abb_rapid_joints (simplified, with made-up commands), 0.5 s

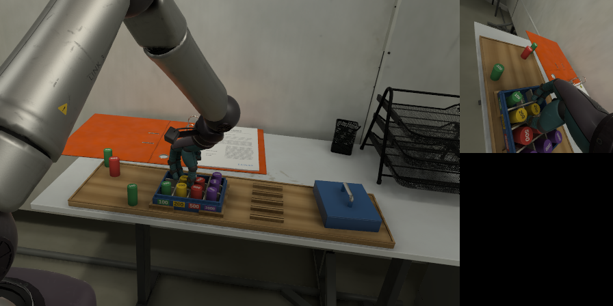R joints 22 52 -10 84 -116 -46 68, 601 -179 66, 1 -2 -100, 80 60 0, 34, tips 15 22 125, 24 71 126, 6 71 125, -10 40 64, -22 40 55. Torso joints 626. Base. Camera -205 -222 538, 90 -7 -44, -4 -100 8
MoveAbsJ [22.3,51.6,-10.4,83.6,-116.4,-46.2,68.5], v10, fine, tool0;
g_MoveTo 33.6;
Set_thumb [15.1,22.2,124.6];
Set_index [24.3,70.7,125.6];
Set_middle [5.9,70.8,125.4];
Set_ring [-9.7,40.2,63.5];
Set_little [-21.5,39.7,55.2];
Set_torso [625.9];
Set_base [0.0,0.0,0.0];

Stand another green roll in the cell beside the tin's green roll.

MoveAbsJ [18.4,48.6,-12.1,82.2,-119.3,-48.8,73.9], v80, fine, tool0;
Set_thumb [15.3,22.4,124.6];
Set_index [24.3,71.3,125.6];
Set_middle [5.9,71.0,125.3];
Set_ring [-9.8,40.4,64.9];
Set_little [-21.6,39.3,58.9];
